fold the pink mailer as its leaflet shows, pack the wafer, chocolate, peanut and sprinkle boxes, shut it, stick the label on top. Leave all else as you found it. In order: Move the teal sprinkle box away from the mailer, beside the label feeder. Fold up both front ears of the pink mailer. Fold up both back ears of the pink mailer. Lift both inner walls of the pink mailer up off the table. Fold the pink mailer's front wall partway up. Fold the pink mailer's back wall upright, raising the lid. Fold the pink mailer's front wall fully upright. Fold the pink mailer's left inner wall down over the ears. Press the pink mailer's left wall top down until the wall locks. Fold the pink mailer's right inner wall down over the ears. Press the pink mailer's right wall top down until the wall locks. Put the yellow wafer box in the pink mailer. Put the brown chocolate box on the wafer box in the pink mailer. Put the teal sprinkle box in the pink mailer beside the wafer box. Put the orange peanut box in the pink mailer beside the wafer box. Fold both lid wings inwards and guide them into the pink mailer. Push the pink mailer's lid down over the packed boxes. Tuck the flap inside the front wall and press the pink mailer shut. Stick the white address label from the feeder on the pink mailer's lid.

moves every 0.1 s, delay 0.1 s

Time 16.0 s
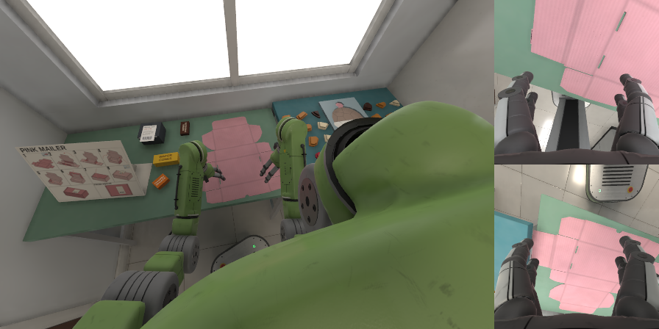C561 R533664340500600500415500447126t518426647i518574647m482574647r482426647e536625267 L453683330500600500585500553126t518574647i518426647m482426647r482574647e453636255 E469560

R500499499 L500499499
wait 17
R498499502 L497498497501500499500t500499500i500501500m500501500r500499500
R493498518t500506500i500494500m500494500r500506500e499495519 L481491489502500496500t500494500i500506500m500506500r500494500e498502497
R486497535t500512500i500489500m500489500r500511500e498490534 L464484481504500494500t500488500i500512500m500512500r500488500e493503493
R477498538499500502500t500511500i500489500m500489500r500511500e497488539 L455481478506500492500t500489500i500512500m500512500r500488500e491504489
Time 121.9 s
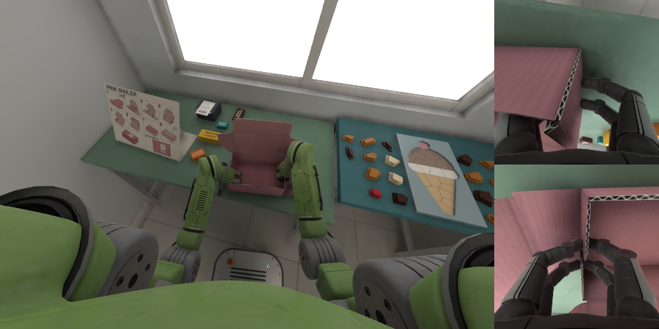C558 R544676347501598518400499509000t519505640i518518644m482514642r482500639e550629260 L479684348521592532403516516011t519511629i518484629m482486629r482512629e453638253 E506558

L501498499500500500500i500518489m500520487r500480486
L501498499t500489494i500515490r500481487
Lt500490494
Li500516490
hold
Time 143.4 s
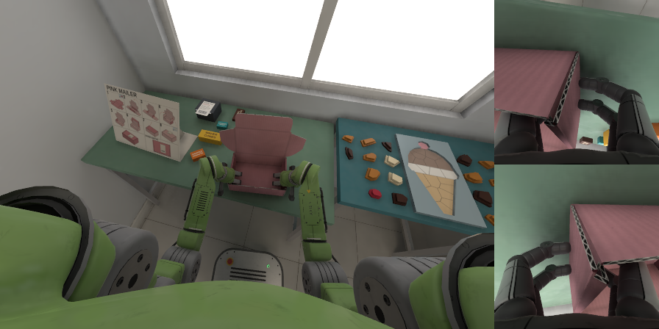C558 R541684344485593534401484500010t519486627i518512627m482509630r482485627e551635246 L479685348521593532403516516008t519510628i518485629m482487629r482509629e453639253 E506558

Ri500487491m500481485
Rt500509495m500481485r500517491 Lr500497498
Ri500488492
hold
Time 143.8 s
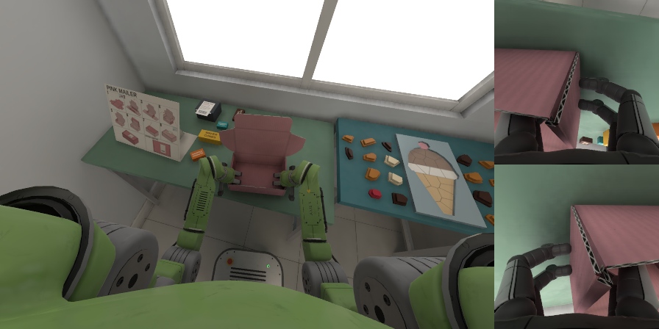C558 R541684344485593534401484500008t518487627i518510627m482508629r482486626e551635246 L479685347521593532403516516008t519510628i518486629m482487629r482510629e453639253 E506558

Rr500516492
Rt501506497i500491494m500484488r500512494
Rt501503499i500495497m500488492r500508497
R499500499t500501500i500498499m500491494r500505499
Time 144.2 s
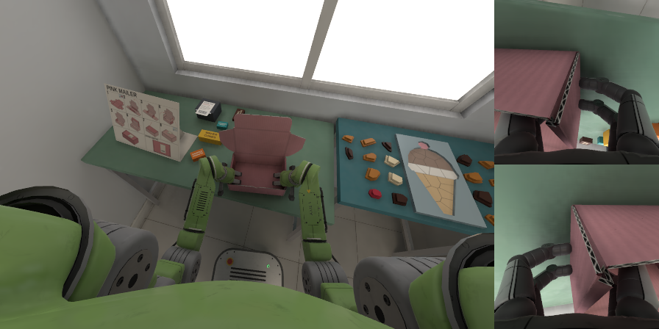C558 R541684344485593534401484500007t518487627i518510627m482508629r482486626e551635246 L479685347521593532403516516008t519510628i518486628m482487629r482510629e453639253 E506558

Rt500500501i500500499m500492494r500504499
R500500499t500499500i500501499m500494495r500503499
Ri500501500m500495496r500503500
Rt500499500i500501500r500502500
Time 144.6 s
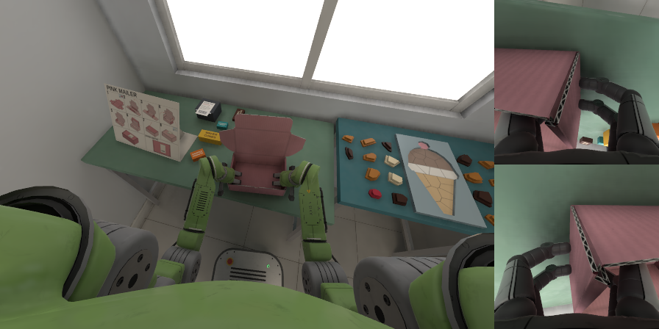C558 R541684344485593534401484500010t519486628i518512627m482509629r482485627e551635246 L479685347521593532403516516008t519510628i518486628m482487629r482510629e453639253 E506558

Rm500495497 Lm500502499r500498499
Rt500499501r500501500 L500499499499499502500i500501500m500501500r500499500
Ri500501500m500496497 L501498499498499503500t500501500i500499500m500499500r500501500
L501498499499499503500t500502500i500498500m500498500r500502500
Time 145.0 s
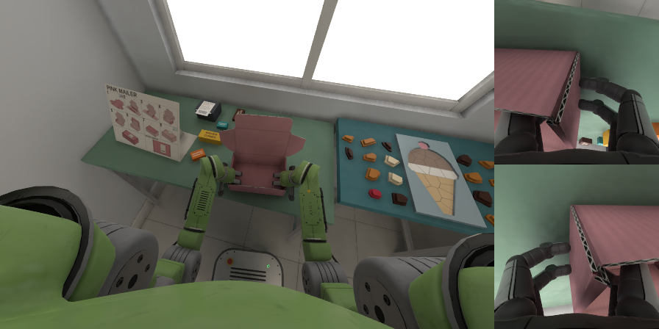C558 R541684344485593534401484499012t518485628i518513627m482509630r482484627e551635246 L479685347519593531402515515008t519510628i518486629m482487629r482510629e453639253 E506558

L501498499499499503500t500503500i500497500m500498500r500503500
L501498499499499503500t500503500i500497500m500497500r500503500
L501496499498498503500t500509502i500492501m500492501r500509501
L501494499498498503500t500514502i500487501m500487501r500514501
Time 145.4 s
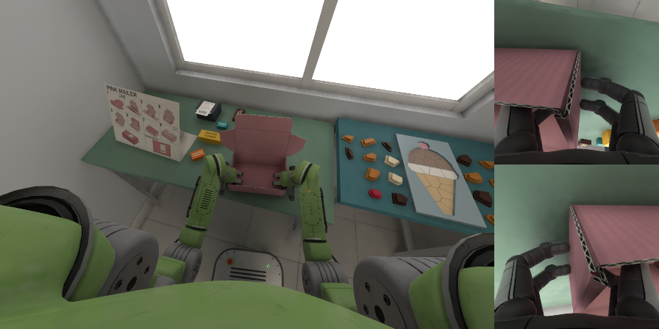C558 R541684344485593534401484499013t519485629i518514628m482509629r482484628e551635246 L480684347514595529401511513014t519513629i518483629m482484629r482513629e454639255 E506558

L501489499497499503500t500513502i500489501m500490501r500513501
Rt500499500 L501479499495500503500i500494501
Rr500501500 L500471500494500503500t500503501i500499501r500504501
L500468501494499503500t500501500
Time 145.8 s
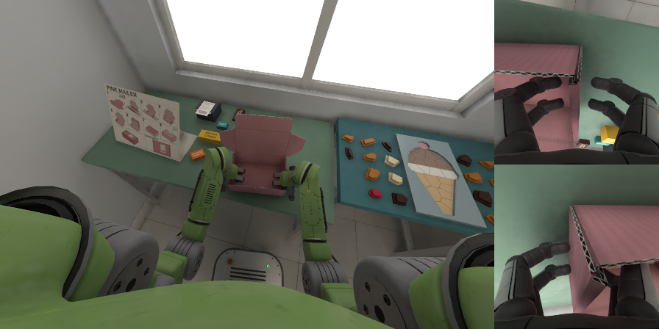C558 R541684344485593534401484499014t519484629i518514628m482509629r482484628e551635246 L480677347509597524401507511039t519527631i518472630m482473630r482527630e455637259 E506558

L501467501494499503500m500499500
L501466501494500503500
L501471500494500502500
L500484500
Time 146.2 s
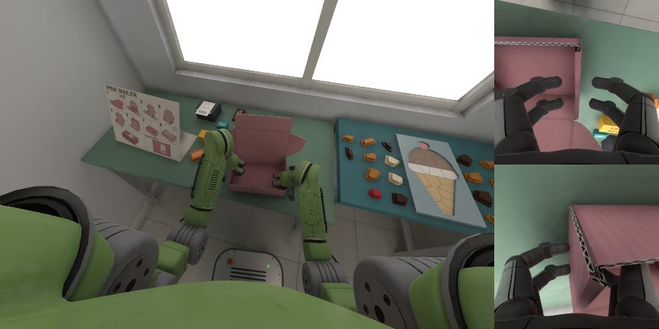C558 R541684344485593534401484499014t519484629i518514628m482509629r482483628e551635246 L480663347505599516401504510039t519528631i518472631m482473630r482527631e458632268 E506558

hold
hold
L517496509500506496500t500498500i500502500m500501500r500498500
L534493519499511493500t500495500i500505500m500505500r500495500
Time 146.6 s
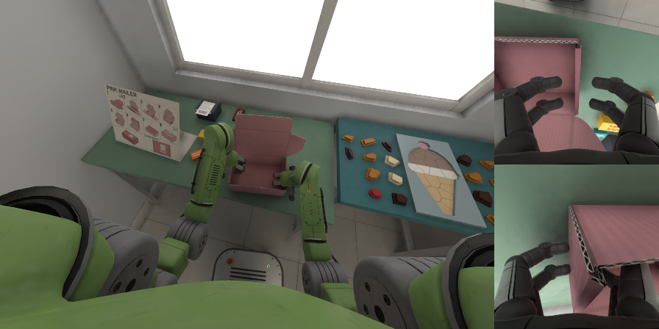C558 R541684344485593534401484499014t519484629i518514628m482509629r482483628e551635246 L481661348506599513401505511039t519528631i518472631m482472630r482527631e458629270 E506558

L540492523499513492500t500495500r500495500
L540492522499512491500i500505500m500505500r500495500
L542494517500510492500t500498500i500505500m500505500r500495500
L543496511500508494500t500498500i500505500r500495500
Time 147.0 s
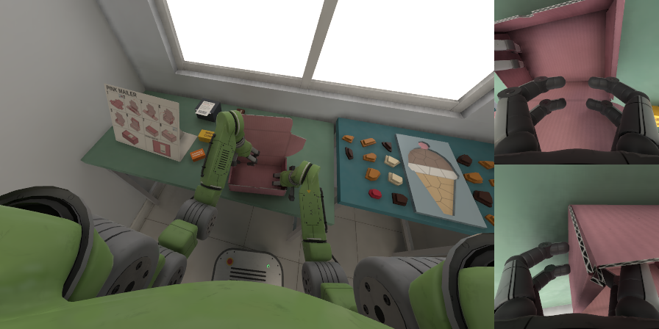C558 R541684344485593534401484499014t519483629i518514628m482509629r482483628e551635246 L498658358520598509405517528029t519523631i518478631m482477630r482522631e463626283 E506558

L545497506500505496500t500498500i500505500m500504501r500495500
L546499502t500497500i500505500m500504501r500495500
L547501500t500496500i500505500m500505500r500495500
L548502499501500499500t500496500i500505500m500505500r500495500
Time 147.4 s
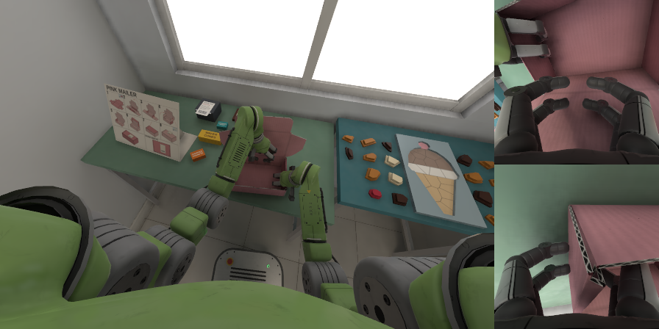C558 R541684344485593534401484499014t519483629i518514628m482509629r482483628e551635246 L518657361524597507408520534020t519520631i518483631m482482631r482516631e471623290 E506558

L546504498t500496500i500505500m500505500r500495500
L542507497t500496500i500505500m500505500r500495500
L534512497t500496500i500505500m500505500r500495500
L526516496t500496500i500505500m500505500r500495500
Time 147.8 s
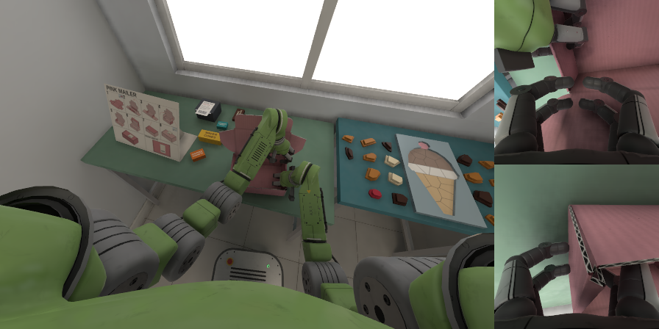C558 R540684344485593534401484499014t519483629i518514628m482509629r482483628e551635246 L537660361524597507408520534010t519515631i518489631m482488631r482511631e480620294 E506558

L514512497t500495500i500505500m500505500r500495500
Lt500495500i500505500m500505500r500496500
Lt500495500m500505500r500497500
L499499499t500495500
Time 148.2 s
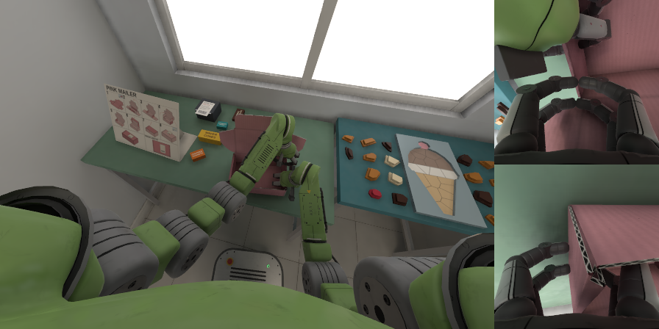C558 R540684344485593534401484499014t519483629i518514628m482509629r482483628e551635246 L543664361525597508408521534000t519509631i518495631m482493631r482506631e484620294 E506558

Lt500499499i500502499m500502498r500498498
Lt500498498i500505498m500505497r500494497
Lt500498498i500505497
L499499499t500497498
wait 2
Lt500498498i500503498m500505497r500496497
L499499499
hold
Lm500504498
Lr500497498
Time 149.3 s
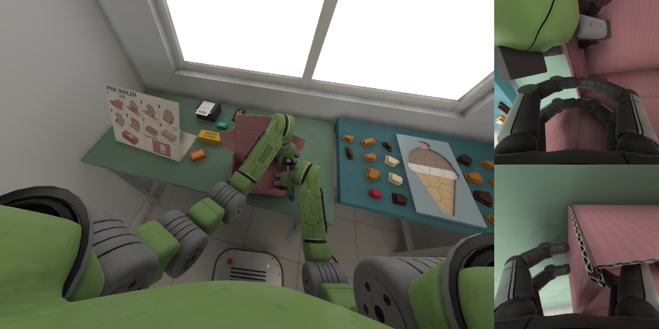C558 R541684344484593534401484499014t519483629i518514628m482509629r482483628e551635246 L543664361525597508408521534000t519508630i518496630m482494631r482506631e483620294 E506558

Lt500498499
L499500499
L502504498i500502499
L504509498t500499499m500503498
L503511498
L500512498i500502498r500497498
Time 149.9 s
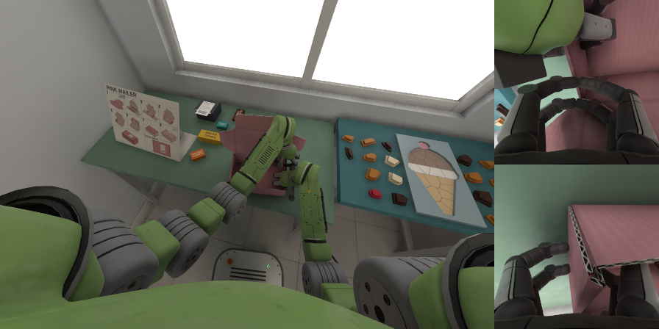C558 R541684344484593534401484499014t519483629i518514628m482509629r482483628e551635246 L544667360525597508408521534000t519508631i518496631m482494631r482506631e484620294 E506558

Rt500504500i500496500m500493498r500506500 L499512499
Rr500506499 L498516499
L497520499t500496498i500506500m500507495r500493496
Rt500503499r500506498 L497523498t500490494i500514494m500516488r500484489
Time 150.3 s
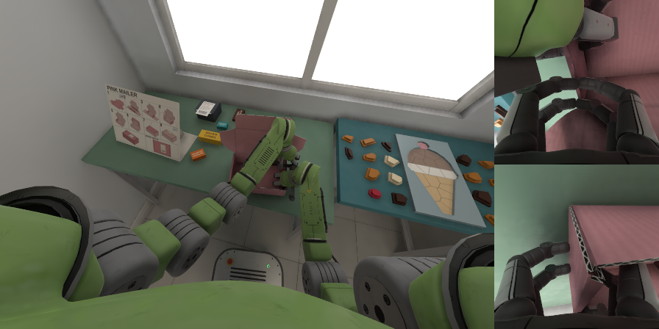C558 R541684345485593535401484499010t519485630i518511628m482506629r482484629e551635247 L545669361526596508408521534000t519508629i518496626m482494631r482506630e484621295 E506558

Rm500495497 L497525498t500484490i500522489m500523482r500477483
L497525498i500522489r500476483
Rr500506497 L497523498m500523484r500476484
L498519498
